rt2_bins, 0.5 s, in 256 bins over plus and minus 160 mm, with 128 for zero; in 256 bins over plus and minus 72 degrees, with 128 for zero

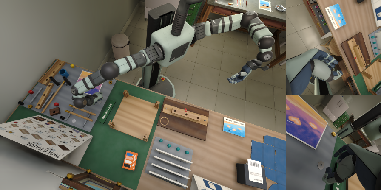R 57 -622 55, 0 0 -100, -36 93 0, 22, tips 13 15 90, 14 63 91, 5 37 62, -9 34 56. L 474 139 244, -32 -91 -28, -39 -14 91, 20, tips 12 -23 105, 18 -55 105, 3 -55 105, -10 -56 102. Base. Camera 526 -590 962, -33 26 -91, 55 83 3

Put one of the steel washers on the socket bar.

0 128 128 116 128 127 129 187 128 128 128 128 128 128 128 128 128 128 128 128 128 128 128 128 128 128 194 128 128 128 128 128 128 128 128 128 128 128 128 128 128 128
